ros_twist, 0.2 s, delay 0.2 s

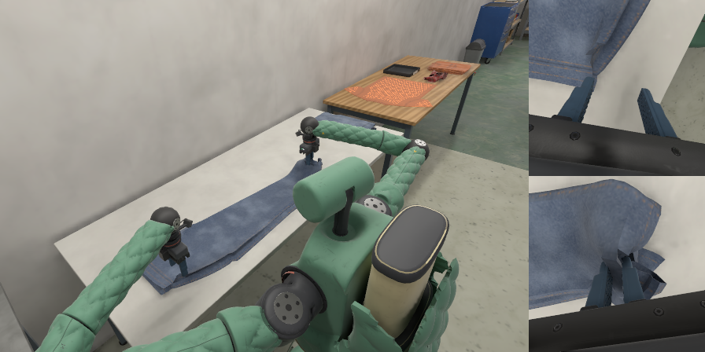R 547 -565 101, 0 -7 -100, 0 -100 7, 14. L 485 291 119, 0 1 -100, -100 0 0, 57. Base. Camera -236 599 955, 57 -60 -56, -74 -67 -5

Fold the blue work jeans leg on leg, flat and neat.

right_twist: {linear: {x: 0.000, y: 0.076, z: 0.091}, angular: {x: -0.16, y: 0.00, z: 0.00}}
right_gripper: {position: 0.011}
left_twist: {linear: {x: 0.000, y: 0.000, z: 0.000}, angular: {x: 0.00, y: 0.00, z: 0.00}}
left_gripper: {position: 0.057}
cmd_vel: {linear: {x: 0.000, y: 0.000}, angular: {z: 0.00}}
